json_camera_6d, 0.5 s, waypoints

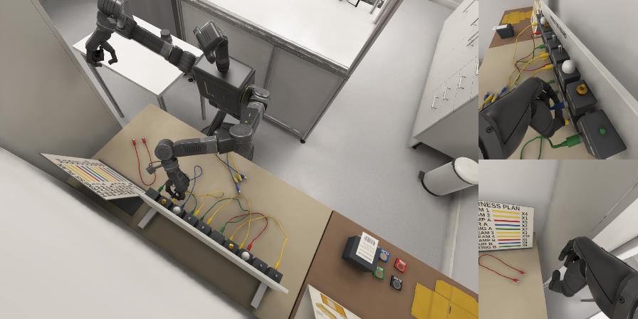R -544 -382 917, 3 65 76, -91 34 -26, 13, tips 17 27 106, 17 66 108, 6 44 74, -10 40 66, -21 39 59. L -284 161 969, -40 71 58, -85 -53 5, 2, tips 16 -34 106, 18 -57 108, 7 -45 62, -10 -44 55, -22 -42 51. Base. Camera 1105, 9 -44 -89
{"right": {"position": [-0.544, -0.382, 0.917], "rotation": [0.422, 0.681, -0.598, -0.906, 0.336, -0.257], "gripper": 0.013, "thumb": [0.017, 0.027, 0.106], "index": [0.017, 0.066, 0.108], "middle": [0.006, 0.044, 0.074], "ring": [-0.010, 0.040, 0.066], "little": [-0.021, 0.039, 0.059]}, "left": {"position": [-0.284, 0.161, 0.969], "rotation": [-0.344, 0.469, -0.813, -0.848, -0.527, 0.055], "gripper": 0.002, "thumb": [0.016, -0.034, 0.106], "index": [0.018, -0.057, 0.108], "middle": [0.007, -0.045, 0.062], "ring": [-0.010, -0.044, 0.055], "little": [-0.022, -0.042, 0.051]}, "base": [0.000, 0.000, 0.000]}

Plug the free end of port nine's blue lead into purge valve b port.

{"right": {"position": [-0.543, -0.383, 0.917], "rotation": [0.423, 0.681, -0.598, -0.906, 0.337, -0.257], "gripper": 0.013, "thumb": [0.017, 0.027, 0.106], "index": [0.017, 0.066, 0.108], "middle": [0.006, 0.044, 0.074], "ring": [-0.010, 0.040, 0.066], "little": [-0.021, 0.039, 0.059]}, "left": {"position": [-0.290, 0.167, 0.966], "rotation": [-0.344, 0.468, -0.814, -0.848, -0.528, 0.055], "gripper": 0.000, "thumb": [0.020, -0.053, 0.096], "index": [0.023, -0.037, 0.094], "middle": [0.007, -0.045, 0.062], "ring": [-0.010, -0.044, 0.055], "little": [-0.021, -0.042, 0.051]}, "base": [0.000, 0.000, 0.000]}
